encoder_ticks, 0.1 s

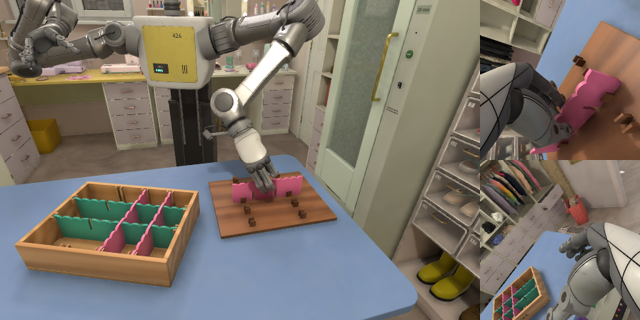R joints 31 69 9 143 -116 85 -52, 488 -212 346, 50 75 -42, 76 -62 -20, 104, tips 9 -10 133, 25 112 135, 7 113 135, -11 113 131. L joints 92 68 -123 112 44 -71 95, 638 435 60, -17 44 -88, -93 -37 0, 14, tips 16 -36 134, 26 -66 136, 6 -65 135, -11 -44 71. Torso joints 719. Base. Camera 1222 444 454, -87 -12 -49, -14 99 1
2401,2835,2154,3675,725,3011,1460,104,9,-10,133,25,112,135,7,113,135,-11,113,131,3090,2818,645,3319,2549,1236,3126,14,16,-36,134,26,-66,136,6,-65,135,-11,-44,71,719,0,0,2048

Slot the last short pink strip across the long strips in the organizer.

2401,2835,2154,3675,725,3011,1460,104,9,-10,133,25,112,135,7,113,135,-11,113,131,3091,2819,645,3319,2549,1236,3126,10,17,-38,134,26,-62,136,6,-62,135,-11,-44,71,719,0,0,2048
